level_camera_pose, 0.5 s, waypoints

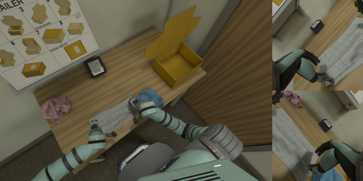R 10 825 272, 0 100 0, -60 0 80, 39, tips 13 14 105, 18 65 105, 3 65 105. L -187 825 145, 0 100 1, 52 0 -86, 35, tips 13 -16 104, 17 -64 105, 4 -65 105. Base. Camera 897, 3 91 42, 100 -3 0
R502706318500600500440500580039t500500500i500500500m500500500 L453706286500600501552500414035t500500500i500500500m500500500 B500500500

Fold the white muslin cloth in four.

R504707317499600501443499582040 L454707286500600500550500413040t500504500i500498500m500499500
